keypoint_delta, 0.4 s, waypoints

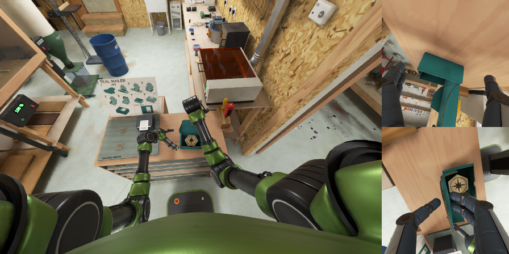R 25 684 471, 4 100 -2, -13 -2 -99, 17, tips 0 -18 145, 12 17 146, -12 17 146. L -117 823 407, 71 70 8, -26 16 95, 126, tips 0 84 141, 12 -82 142, -12 -82 142. Base. Camera 1761, 0 85 53, 100 0 0

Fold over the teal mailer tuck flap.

R500500500502500504501499495t500500500i500500500m500499500 L563527500514486504487513495t500500500i500500500m500500500 B500500500
